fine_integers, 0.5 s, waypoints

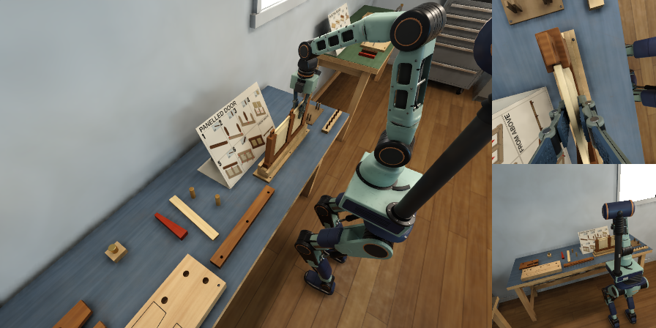R 426 -114 189, -1 1 -100, -100 0 1, 15. Base. Camera 127 763 835, 37 -56 -74, -83 -56 1
42633,-11366,18918,22175,-22236,-213,1530,0,0,0

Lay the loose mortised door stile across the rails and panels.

42534,-11341,18619,22146,-22198,-329,3250,-4,-14,0
